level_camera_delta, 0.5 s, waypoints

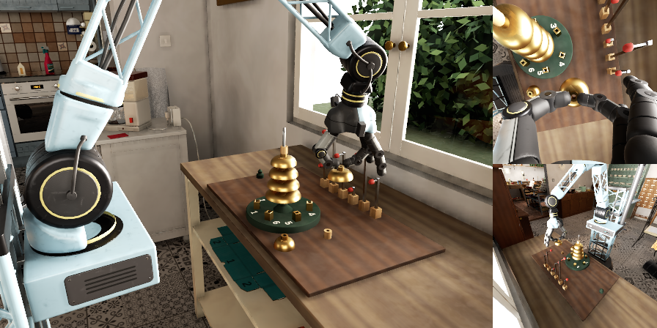R 235 330 906, -4 97 25, 98 0 18, 9, tips 0 -19 159, 30 95 176, 0 14 160, -30 97 176. Base. Camera 529, -1 33 94, 100 2 0

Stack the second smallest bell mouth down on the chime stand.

R399377594500499502491t500509495i500500499m500487493r500500500 B500500500
